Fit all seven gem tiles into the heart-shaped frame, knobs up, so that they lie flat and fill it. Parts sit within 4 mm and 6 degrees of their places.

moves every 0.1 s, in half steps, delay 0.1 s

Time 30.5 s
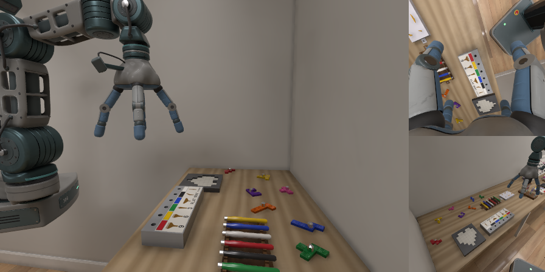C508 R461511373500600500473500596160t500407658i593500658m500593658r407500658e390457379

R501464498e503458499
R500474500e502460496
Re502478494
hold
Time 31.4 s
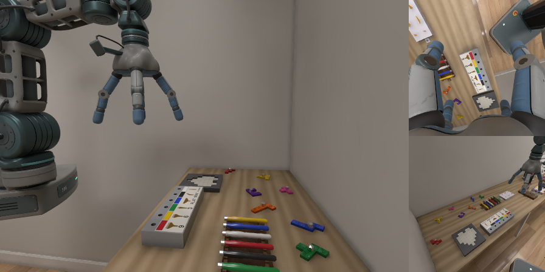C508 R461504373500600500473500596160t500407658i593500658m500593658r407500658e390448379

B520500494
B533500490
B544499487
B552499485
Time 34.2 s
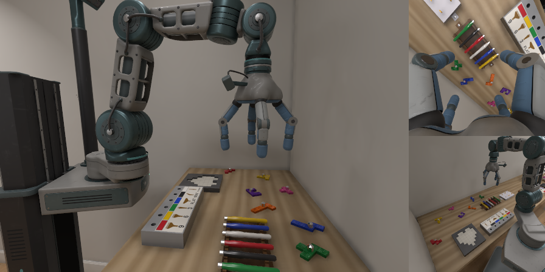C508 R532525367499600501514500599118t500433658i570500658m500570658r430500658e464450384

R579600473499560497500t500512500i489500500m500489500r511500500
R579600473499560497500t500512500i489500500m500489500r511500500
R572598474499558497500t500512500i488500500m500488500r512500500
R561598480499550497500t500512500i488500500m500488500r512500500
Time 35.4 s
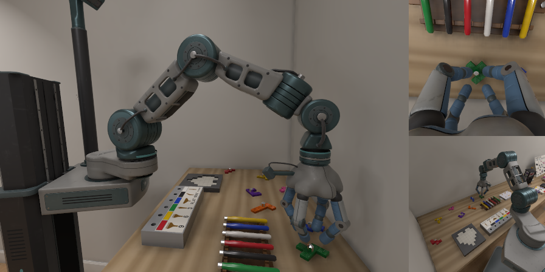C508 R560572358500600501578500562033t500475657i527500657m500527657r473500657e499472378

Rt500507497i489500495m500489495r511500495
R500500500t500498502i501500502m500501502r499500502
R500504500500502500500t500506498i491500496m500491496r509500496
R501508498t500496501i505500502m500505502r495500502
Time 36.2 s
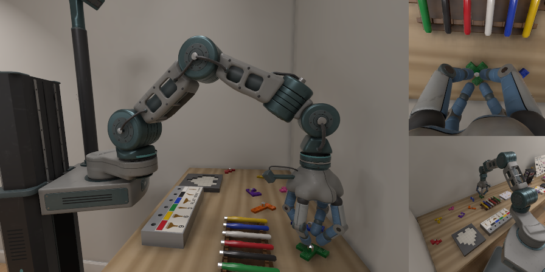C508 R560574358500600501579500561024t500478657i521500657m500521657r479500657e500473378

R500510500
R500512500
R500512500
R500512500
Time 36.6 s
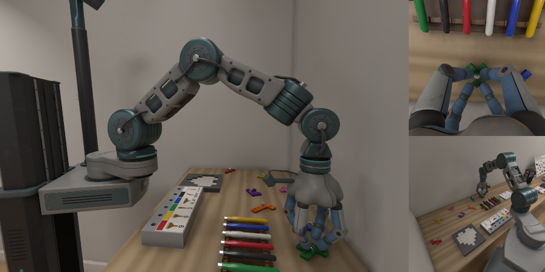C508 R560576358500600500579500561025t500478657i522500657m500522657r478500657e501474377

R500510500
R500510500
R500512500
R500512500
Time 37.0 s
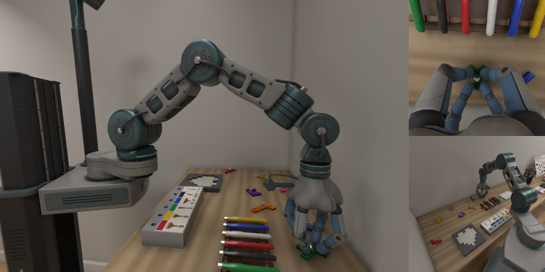C508 R560579358500600500579500561025t500478657i522500657m500522657r478500657e502475377

R500510500
R500500500
hold
hold
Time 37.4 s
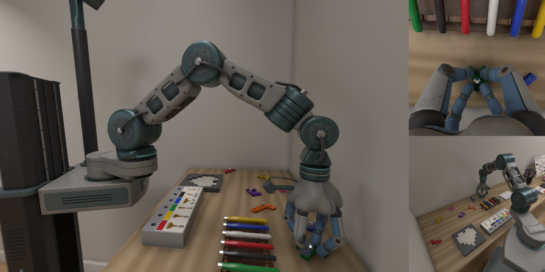C508 R560580358500600500579500561025t500478657i522500657m500522657r478500657e502476377

hold
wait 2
Rt500503500i497500500m500497500r503500500
Rt500505500i496500500m500496500r504500500
R497500501i496500500m500496500r504500500
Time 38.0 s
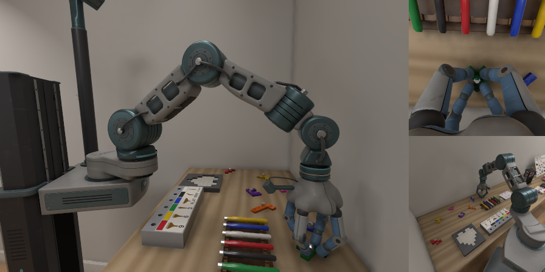C508 R560580358500600500579500561022t500480657i521500657m500521657r479500657e502476377

Rt500505500i496500500m500495500r504500500
Rt500504500i496500500m500496500r504500500
Rt500505500i495500500m500495500r505500500
Rt500503500i495500500m500499500r505500500
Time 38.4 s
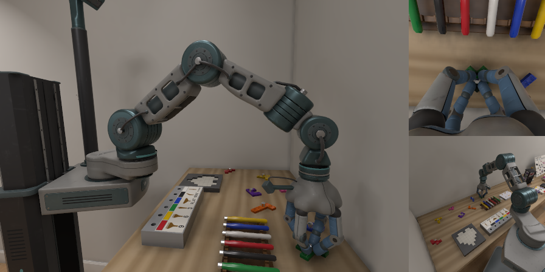C508 R559580358500600500579500561012t500485657i516500657m500516658r484500657e502475377

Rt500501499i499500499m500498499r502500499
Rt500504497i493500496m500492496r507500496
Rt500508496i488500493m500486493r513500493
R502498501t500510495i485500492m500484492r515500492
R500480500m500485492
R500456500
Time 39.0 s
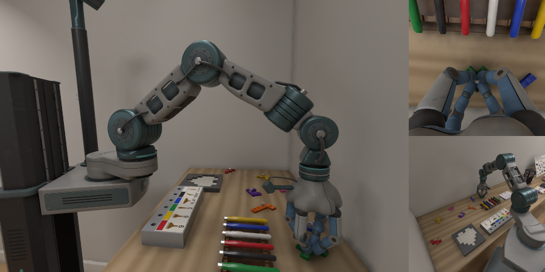C508 R560580358500600501579500561009t500487657i514500657m500515657r486500657e502475377

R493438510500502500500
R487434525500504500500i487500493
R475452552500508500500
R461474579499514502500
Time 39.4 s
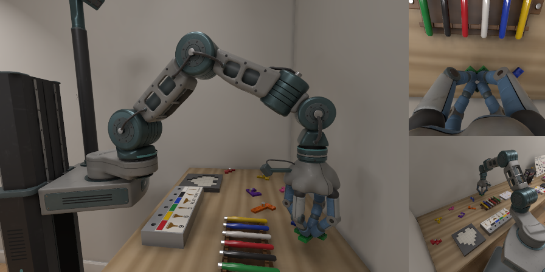C508 R558568360501600500580499560008t500487657i513500657m500514657r486500657e497469379

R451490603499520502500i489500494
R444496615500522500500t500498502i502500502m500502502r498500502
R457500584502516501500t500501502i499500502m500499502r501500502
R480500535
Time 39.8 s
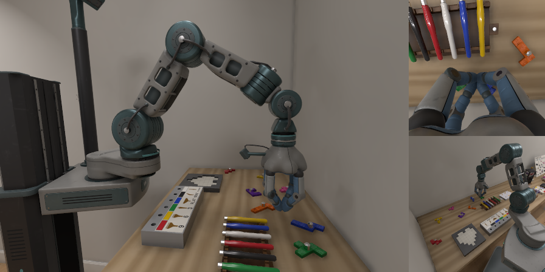C508 R548565380501600500587499549003t500489656i511500656m500511656r489500656e489459391

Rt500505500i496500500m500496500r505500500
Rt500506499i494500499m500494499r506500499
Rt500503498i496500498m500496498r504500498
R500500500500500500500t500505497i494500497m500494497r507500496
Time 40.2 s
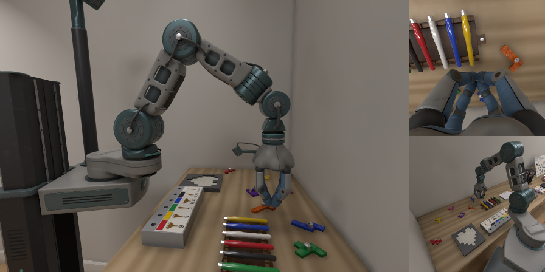C508 R546565385500600500588500547003t500489659i512500659m500512659r488500659e488458393

R500502500t500501498i498500497m500498497r503500497
R501504498t500494499i505500499m500505499r495500499
R507506483t500489499i510500499m500510499r490500499
R517510461500502500500m500509500r490500500
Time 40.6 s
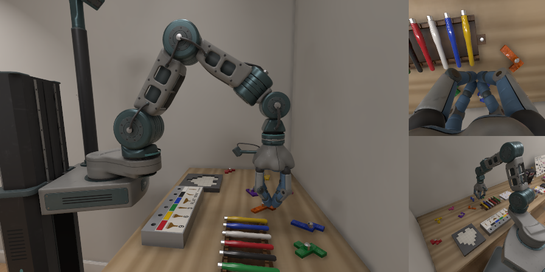C508 R546566384500600500588500547009t500486657i514500657m500514657r486500658e488458393

R533514429500504500500i507500500r493500500
R545518406500506500500m500503500
R545520402500508500500
R538520416
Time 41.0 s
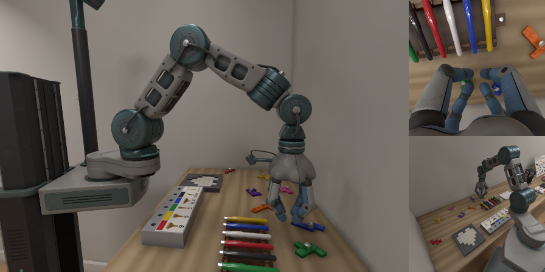C508 R554569369500600501590500544024t500478657i522500657m500522657r478500658e494463386

R525522448499504497500
R513524475
R506520492
R501514498
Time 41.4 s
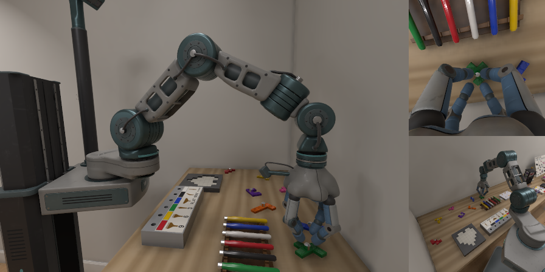C508 R558573359500600501591500541024t500478657i522500657m500522657r478500658e499471379

hold
hold
hold
R502502501500498500500
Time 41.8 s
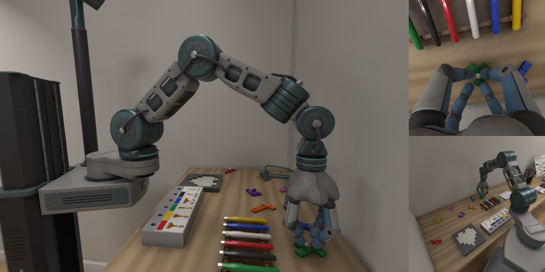C508 R558575359500600500591499541024t500478657i522500657m500522657r478500658e500472379

R501506503500494500500
R500510504500492500500
R501512503500494500500
R499512502500496500500
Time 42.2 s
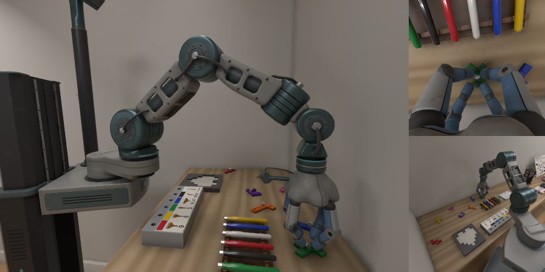C508 R558576359500600500589499545024t500478657i522500657m500522657r478500658e500472379

R500512500
R500512500
R500510500
R500508500
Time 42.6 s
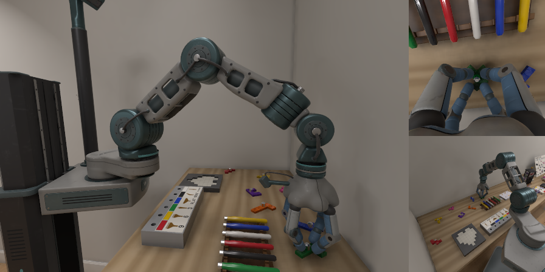C508 R558579359500600500589499546024t500478657i522500657m500522657r478500658e501473378

hold
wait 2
Rt500504500i495500500m500495500r505500500
hold
Rt500504500m500495500r505500500
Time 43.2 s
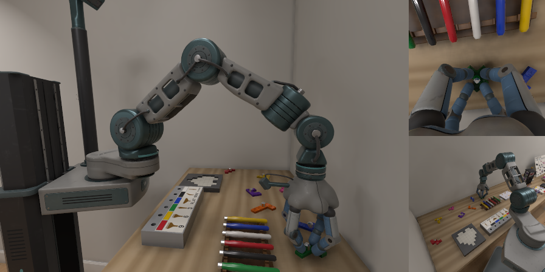C508 R558580359501600500589499546023t500479657i522500657m500521657r479500658e502474378

Rt500505500i495500500m500495500r505500500
Ri495500500m500495500r505500500
Rt500505500i495500500m500495500r505500500
Rt500501499i499500499m500499499r502500499
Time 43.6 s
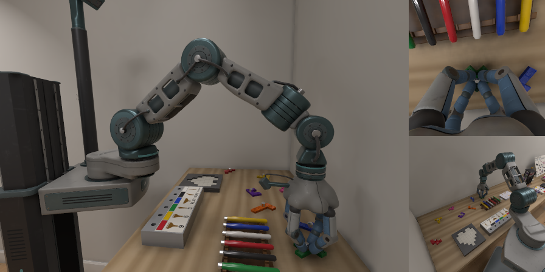C508 R558580359500600500589499546012t500485658i516500658m500515658r485500658e502474378

Rt500504497i494500496m500493496r507500496
Rt500508495i488500493m500487492r513500492
Rt500510495i485500492m500484491r516500491
R500490500m500485492r515500492
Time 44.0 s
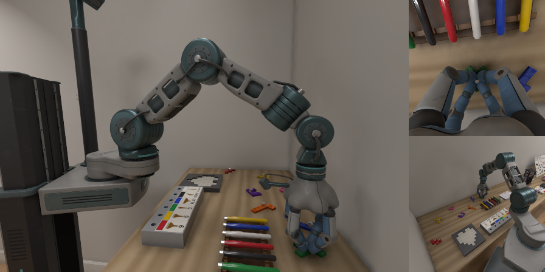C508 R558580359500600500589499546009t500486657i514500657m500514657r486500657e502474378

R499466502
R497444507
R490434518500502500500
R481444540499506502500
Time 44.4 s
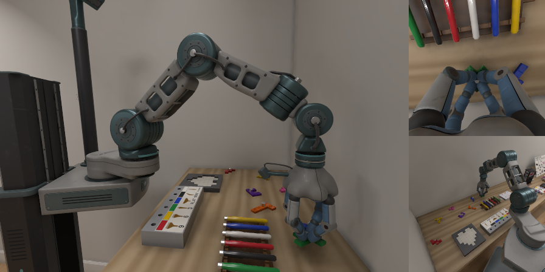C508 R558572360501600500589499546009t500486657i514500657m500514657r486500657e499470379

R466466568499510502500
R455484594500514500500
R446494610500516500500
R441498616501518503500
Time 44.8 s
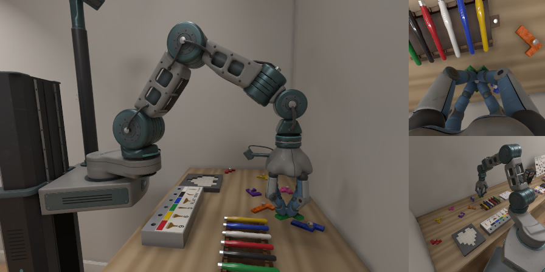C508 R550565376501600500592499538009t500486657i514500657m500514657r486500657e492461388

R440500620501518503500
R442500619502518501500
R441500621502518501500
R440500620501518503500e462482549
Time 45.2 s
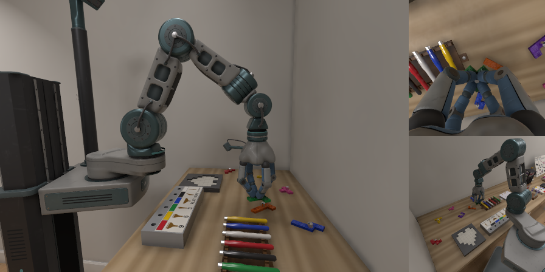C508 R537565401501600500597499525009t500486657i514500657m500514657r486500657e483454401

R440500620499516502500
R440500618500516500500
R442500619502518501500
R441500621502518501500
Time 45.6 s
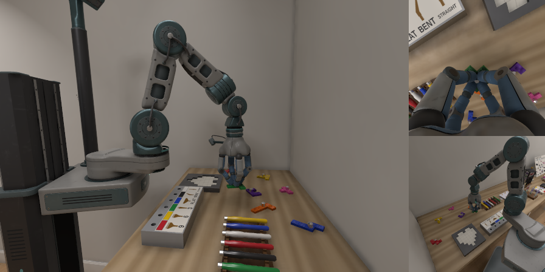C508 R524565427501600499599499513009t500486657i514500657m500514657r486500657e475450412

R442498619502518501500
R440498620501518503500
R440500618501518503500
R443500617500518500500
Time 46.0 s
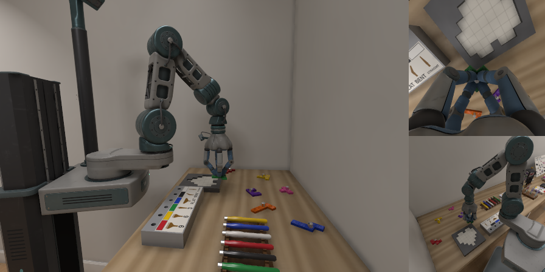C508 R512565452500600500600500500009t500486657i514500657m500514657r486500657e469449424

R445500613500518500500
R450504600502516501500
R460510578502514501500
R473520554502510501500
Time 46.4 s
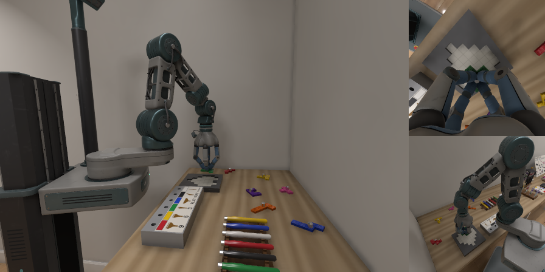C508 R500566475500600500599500488009t500486657i514500657m500514657r486500657e466449437

R485534530502506501500
R494538513
R498528504500502500500
R500516500
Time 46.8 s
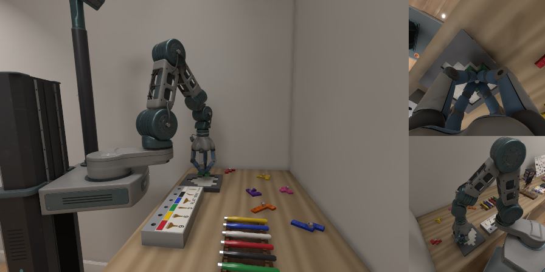C508 R497572481500600500599500483009t500486657i514500657m500514657r486500657e468450446

R500506500
hold
hold
hold
hold
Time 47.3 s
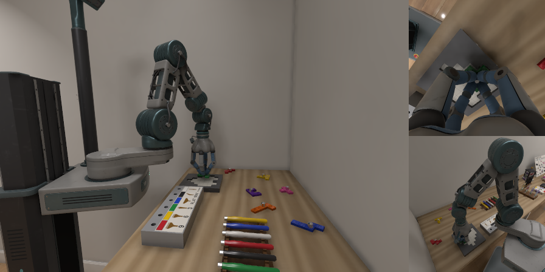C508 R497574481500600500599500483009t500486657i514500657m500514657r486500657e469451448

R498502499
R498506499
R499510502
R500510500
R500510500
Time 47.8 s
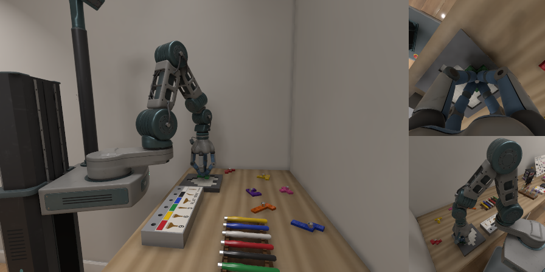C508 R497575481500600500599500483009t500486657i514500657m500514657r486500657e470451449

R500510500
R500510500
hold
R500500500
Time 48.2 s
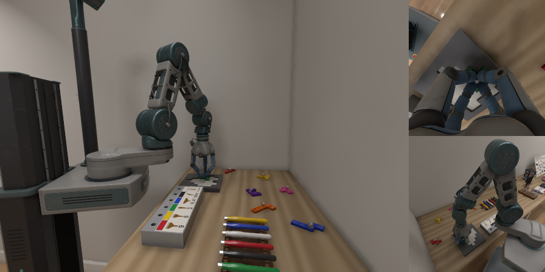C508 R497577481500600500599500483008t500486657i514500657m500514657r486500657e471452450

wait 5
Rt500507497i488500494m501488494r513500494
R500498500t500503499i495500498m500495498r505500498
Rt500499500i501500500m500501500r499500500
Rt500497500i503500500m500503500r497500500
R500498500t500496499i504500499m500504499r496500499
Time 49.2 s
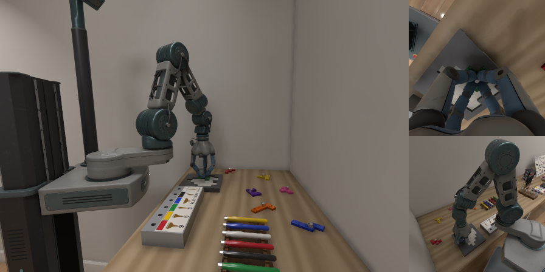C508 R497577481500600500599500483012t500485657i516500657m500515657r485500658e471452450

R500494500t500494500i506500500m500506500r493500500
R501474498
R503456499r496500500
R513450499r499500500
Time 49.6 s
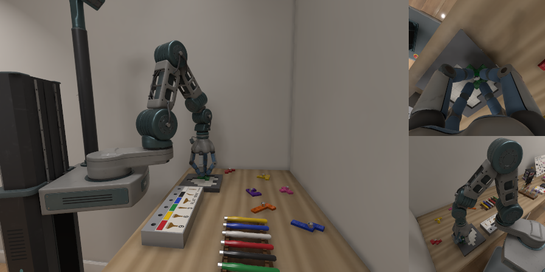C508 R497573481500600500599500483023t500479657i521500657m500521657r478500658e470451448

R530454502500502500500
R559470506500504500500
R585488506500508500500
R606500507500510500500
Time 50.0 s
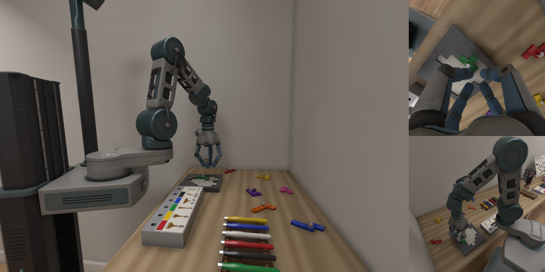C508 R506565482500600500598500481024t500478657i522500657m500522657r478500658e468450444

R617500507500510500500
R621500508500510500500
R623500507500510500500
R622502509501510498500
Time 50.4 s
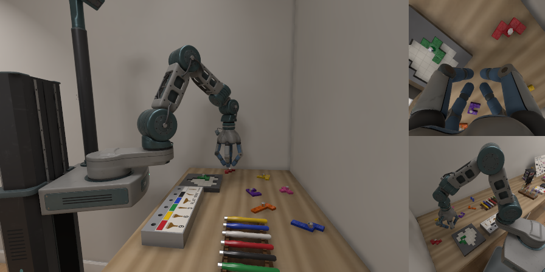C508 R531565483499600500596501474024t500478657i522500657m500522657r478500658e482455449

R622500509501510498500
R618500509501512498500
R610502508502510496500
R590510508502508496500
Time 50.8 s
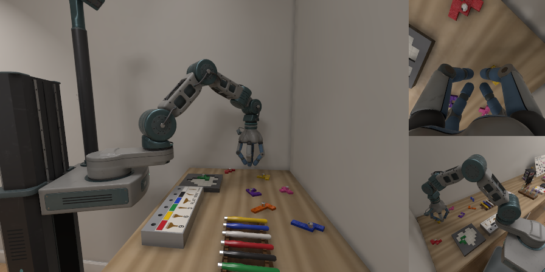C508 R556565485499600500594501466024t500478657i522500657m500522657r478500658e498467453

R569520506499508497500
R543532506
R520540504501502498500
R507534503
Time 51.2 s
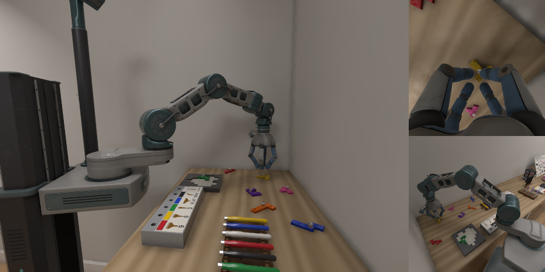C508 R569571486499600499592501462024t500478657i522500657m500522657r478500658e508480456

R502522501
R500510500
hold
R500500500
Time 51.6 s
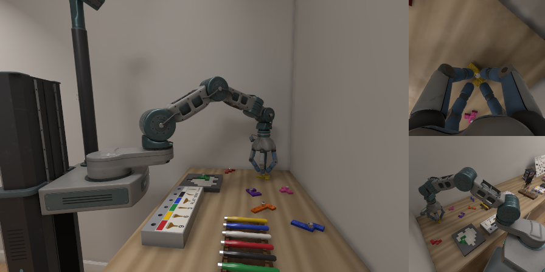C508 R569575486500600500592500462024t500478657i522500657m500522657r478500658e509482457

hold
hold
R500504500
R502508501500502500500
R502512501
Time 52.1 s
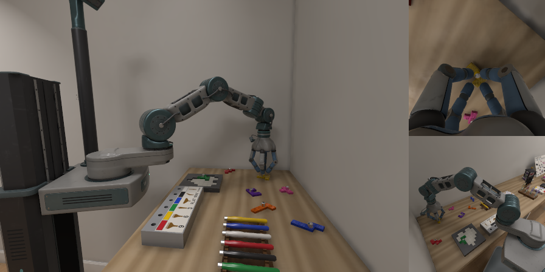C508 R569575486500600500592500461024t500478657i522500657m500522657r478500658e509483457

R502512501500502500500
R500512500
R500510500
R500510500
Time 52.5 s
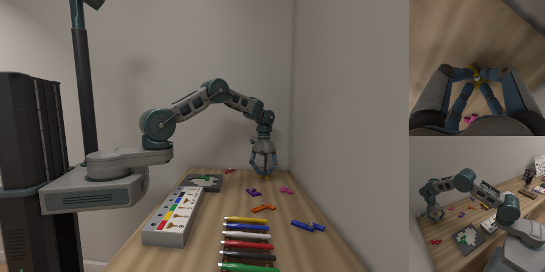C508 R570578486500600500592500460024t500478657i522500657m500522657r478500658e510484457

R500510500
hold
R500502500
hold
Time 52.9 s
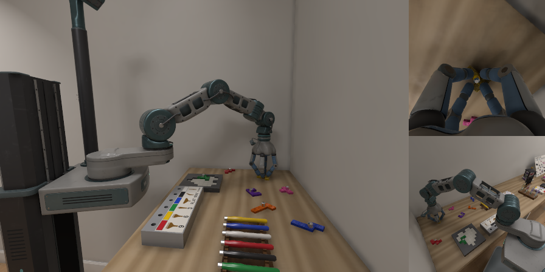C508 R570580486500600500592500460024t500478657i522500657m500522657r478500658e511485457

hold
Rt500504500i496500500m500495500r505500500
hold
Rt500504500i495500500m500495500r505500500
Rt500504500i495500500m500495500r505500500
Rt500504500i495500500m500495500r505500500
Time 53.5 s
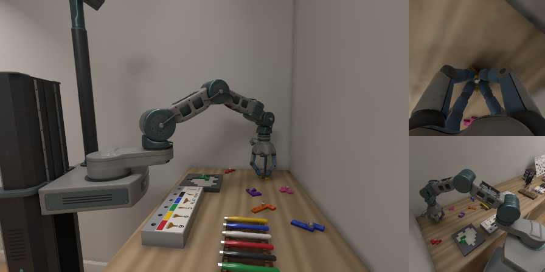C508 R570580486500600500592500460016t500482657i518500657m500517657r482500658e511485457

Rt500504500i495500500m500495500r505500500
Rt500501500i498500499m500497499r503500499
Rt500504497i492500495m500492495r508500495
Rt500508495i487500492m500486492r514500492
